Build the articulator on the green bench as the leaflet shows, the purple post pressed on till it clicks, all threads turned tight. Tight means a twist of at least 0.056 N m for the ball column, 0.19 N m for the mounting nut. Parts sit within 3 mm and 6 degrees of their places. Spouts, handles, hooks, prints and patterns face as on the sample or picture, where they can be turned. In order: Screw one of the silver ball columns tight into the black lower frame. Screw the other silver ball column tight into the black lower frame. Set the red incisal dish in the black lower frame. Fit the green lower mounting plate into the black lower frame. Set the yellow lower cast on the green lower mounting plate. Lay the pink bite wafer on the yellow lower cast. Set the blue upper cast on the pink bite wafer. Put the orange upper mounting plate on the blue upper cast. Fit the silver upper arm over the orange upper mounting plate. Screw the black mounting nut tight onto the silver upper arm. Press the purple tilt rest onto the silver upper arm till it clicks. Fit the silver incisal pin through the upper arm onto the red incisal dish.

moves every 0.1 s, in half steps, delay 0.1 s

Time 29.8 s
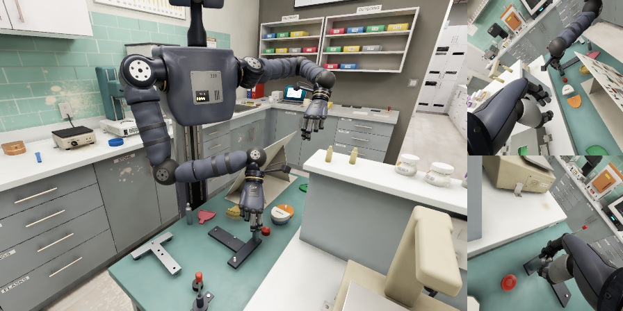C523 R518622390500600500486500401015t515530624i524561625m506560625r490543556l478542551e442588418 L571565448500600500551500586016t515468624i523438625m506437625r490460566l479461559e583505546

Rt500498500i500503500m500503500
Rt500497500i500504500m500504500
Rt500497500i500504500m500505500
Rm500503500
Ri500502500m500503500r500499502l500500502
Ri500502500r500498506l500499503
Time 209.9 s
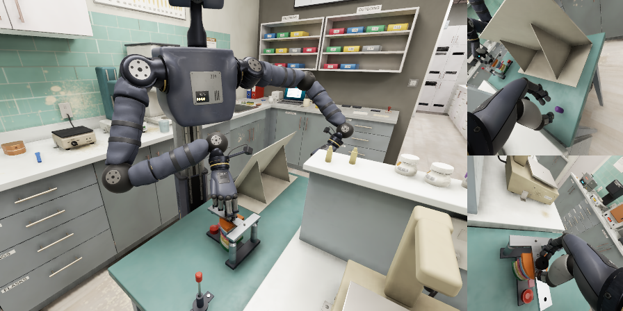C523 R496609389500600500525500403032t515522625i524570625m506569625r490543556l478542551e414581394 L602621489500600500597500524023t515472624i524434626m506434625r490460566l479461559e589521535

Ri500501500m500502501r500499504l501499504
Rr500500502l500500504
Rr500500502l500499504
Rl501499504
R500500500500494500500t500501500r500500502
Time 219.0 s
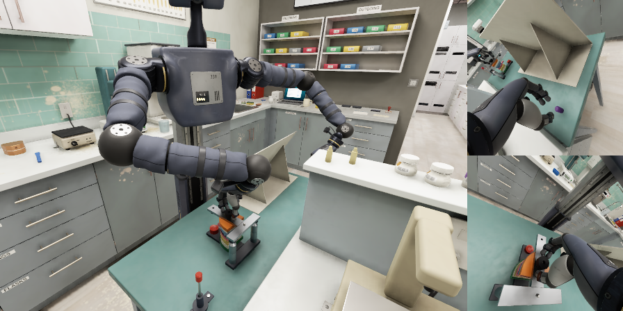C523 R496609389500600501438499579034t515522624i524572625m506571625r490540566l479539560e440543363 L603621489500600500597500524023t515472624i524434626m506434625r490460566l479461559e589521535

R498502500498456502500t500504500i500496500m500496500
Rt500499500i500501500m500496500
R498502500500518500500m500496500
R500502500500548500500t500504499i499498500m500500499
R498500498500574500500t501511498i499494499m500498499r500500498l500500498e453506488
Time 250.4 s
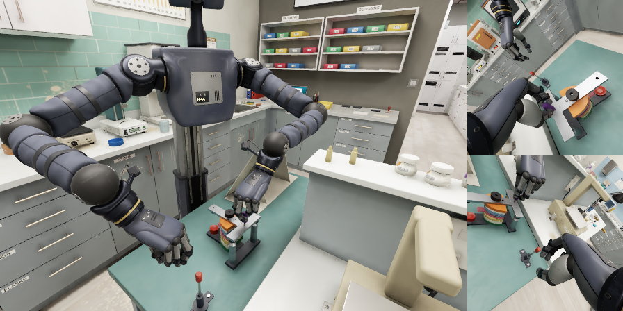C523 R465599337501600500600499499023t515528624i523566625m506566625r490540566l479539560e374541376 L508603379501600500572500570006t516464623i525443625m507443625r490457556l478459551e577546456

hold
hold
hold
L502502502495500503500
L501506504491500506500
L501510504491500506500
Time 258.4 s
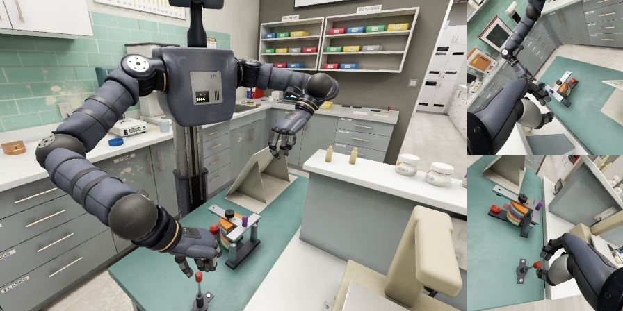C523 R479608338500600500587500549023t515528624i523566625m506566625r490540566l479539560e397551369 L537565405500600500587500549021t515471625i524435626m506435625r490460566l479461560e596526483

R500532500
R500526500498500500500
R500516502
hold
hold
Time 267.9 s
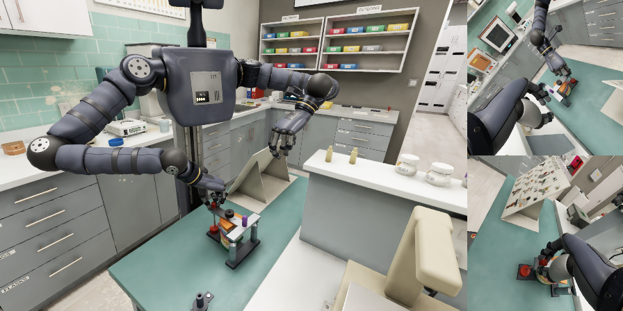C523 R483609400505600503587494549010t515534625i524558626m507560625r490541566l478539559e382555380 L537565405500600500587500549021t515471625i524435626m506435625r490460566l479461560e596526483

Rt501510497
Ri499495498r500500497
Ri499495499r500500497l501501498
Rl501501498
Rr500500497l500500498
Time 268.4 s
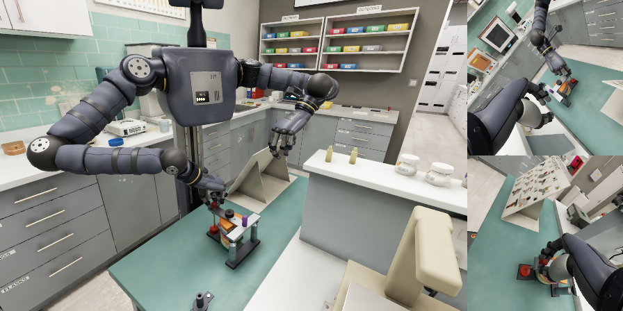C523 R483609400505600503587494549008t515536624i524558625m507560625r490541561l479540555e382555380 L537565405500600500587500549021t515471625i524435626m506435625r490460566l479461560e596526483

Rm499495498l500500498
Rr500501497l500500498
hold
R500498500r500501498l500501498
hold
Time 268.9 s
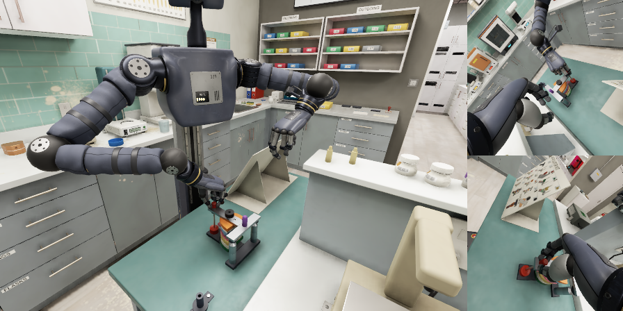C523 R483609400505600503587494549008t515536624i524558625m506560625r490541558l479540552e382555380 L537565405500600500587500549021t515471625i524435626m506435625r490460566l479461560e596526483

R500498500
Rr500501499l500501499
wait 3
R500500502498500500500
R500500502496500499500
R500500502496500499500
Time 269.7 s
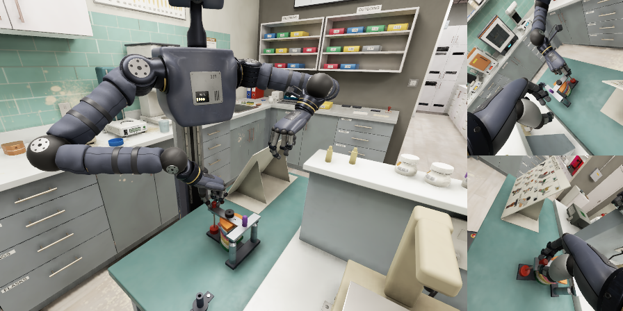C523 R483609400505600502587494549008t515536624i524558625m506560625r490542556l478542550e382555380 L537565405500600500587500549021t515471625i524435626m506435625r490460566l479461560e596526483

hold
R500500502498500500500
hold
hold
R500498500
hold
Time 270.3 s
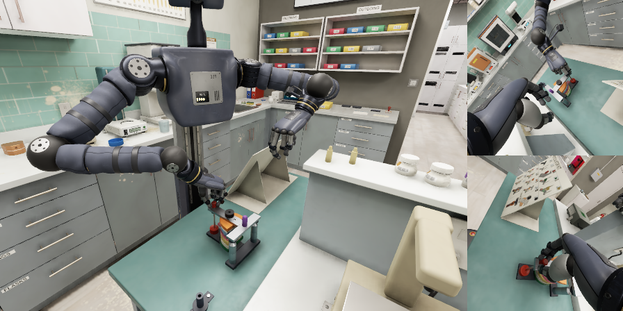C523 R482609401506600500587495549008t515536624i524557625m506560625r490542556l478542550e382556380 L537565405500600500587500549021t515471625i524435626m506435625r490460566l479461560e596526483

Rt500508497r499501500
R500500500
hold
R498500500
hold
R500502500
hold
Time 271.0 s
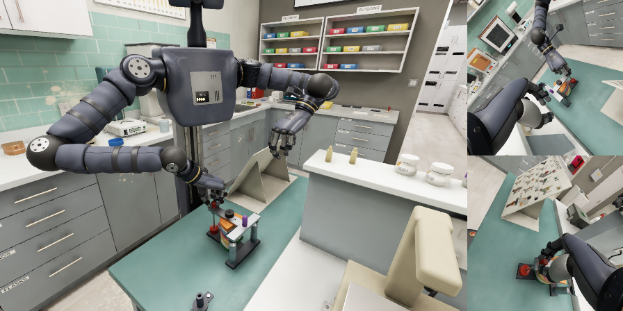C523 R482609401506600500587495549008t515536624i524557625m506560625r490543556l478542550e381555380 L537565405500600500587500549021t515471625i524435626m506435625r490460566l479461560e596526483

hold
Rt500504499i500498499m500498499
Rt501500500i500499500m500499500
Rt500499500i500502500m500502500
Rt500498500i500503500m500503500
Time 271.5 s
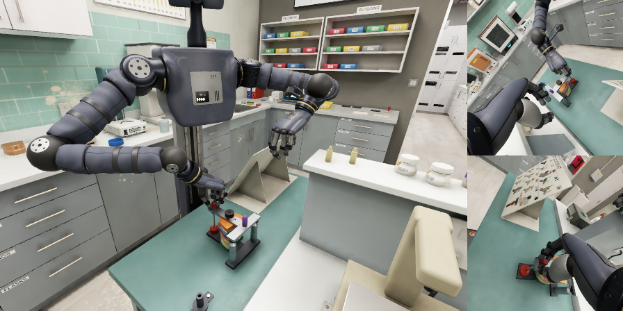C523 R482609401506600500587495549009t515535624i524557625m506560625r490543556l478542550e382556380 L537565405500600500587500549021t515471625i524435626m506435625r490460566l479461560e596526483

Rt500497500i500504500m500504500
Rt500496500i500504500m500503500
Ri500504500r500500503l500499501
Rr500498506l501498505
Rt500499500r500499504l500498504
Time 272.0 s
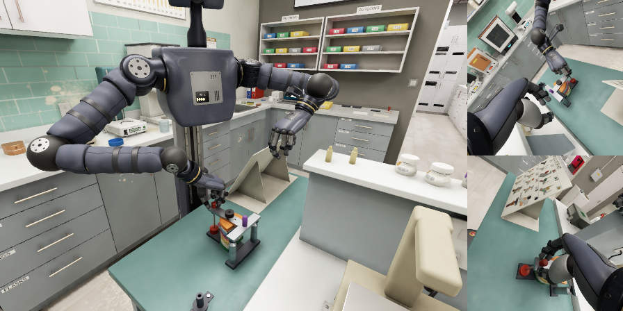C523 R482609401506600500587495549019t515530624i524563625m506565625r490543557l478542551e382556380 L537565405500600500587500549021t515471625i524435626m506435625r490460566l479461560e596526483

Rr501497504l501499505
Rr500499504l501499504
Rr500498503l501499504
Rr500500502l500500502
R500492500r500500502l500500501
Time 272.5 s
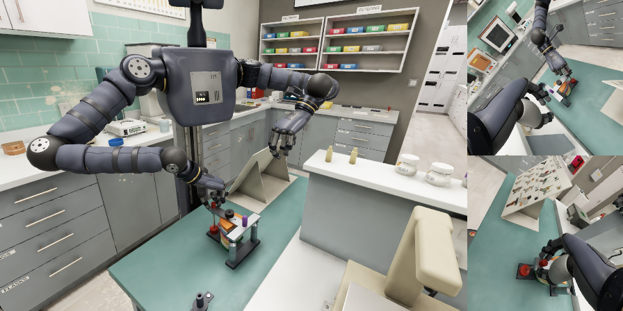C523 R482609401506600500587495549020t515530624i524564625m506565625r490540564l479539558e382556380 L537565405500600500587500549021t515471625i524435626m506435625r490460566l479461560e596526483

R500480500
R498468500
R498460502
R492452498t500491500i500509500m500508500
R480442496t500483500i500517500m500517500
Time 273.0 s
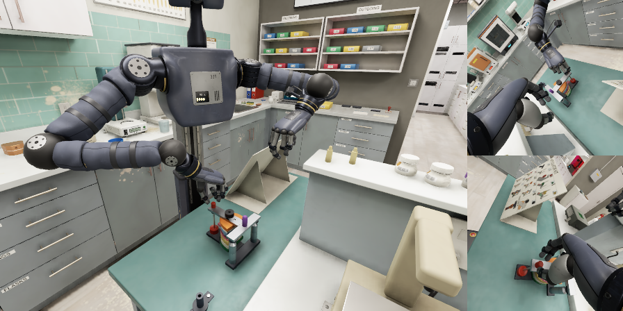C523 R482603401506600500587495549020t515530624i524564625m506565625r490540566l479539559e381553379 L537565405500600500587500549021t515471625i524435626m506435625r490460566l479461560e596526483

R464438495t500482500i500518500m500518500
R451438492
R451446490
R465462493
R482478496
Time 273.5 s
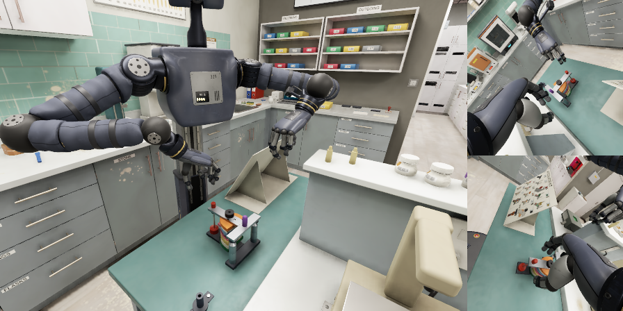C523 R473587399506600500587495549059t515510624i524584626m506584625r490540566l479539559e371540378 L537565405500600500587500549021t515471625i524435626m506435625r490460566l479461560e596526483

R495490497
hold
R500500500
hold
hold
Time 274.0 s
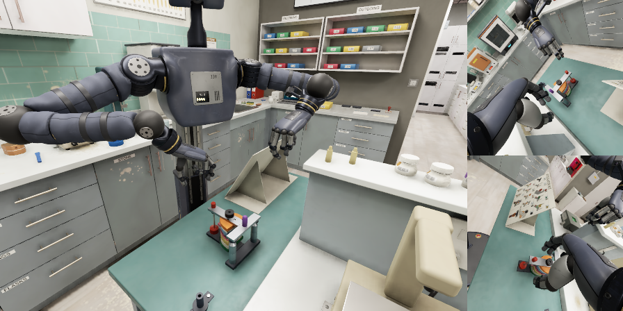C523 R470584398506600500587495549060t515510624i524584625m506585625r490540566l479539559e369537379 L537565405500600500587500549021t515471625i524435626m506435625r490460566l479461560e596526483

hold
hold
hold
hold
hold
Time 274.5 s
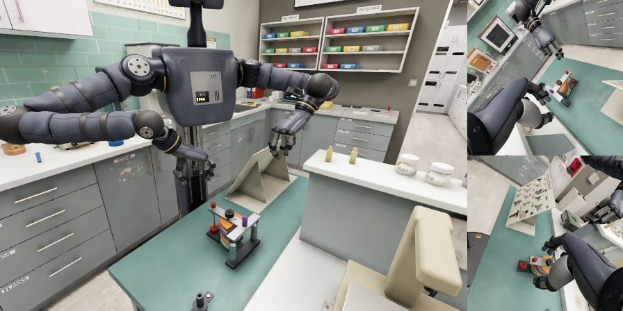C523 R470584398506600500587495549060t515510624i524584625m506585625r490540566l479539559e369537379 L537565405500600500587500549021t515471625i524435626m506435625r490460566l479461560e596526483

hold
hold
hold
hold
hold
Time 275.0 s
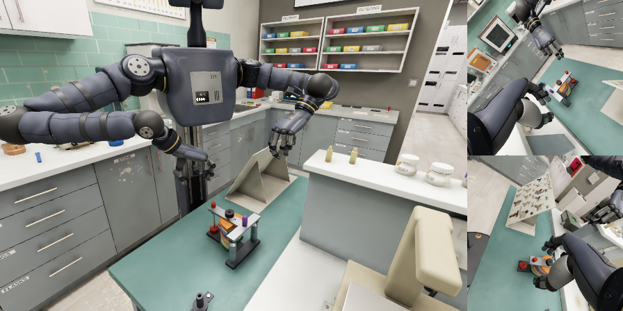C523 R470584398506600500587495549060t515510624i524584625m506585625r490540566l479539559e369537379 L537565405500600500587500549021t515471625i524435626m506435625r490460566l479461560e596526483

done
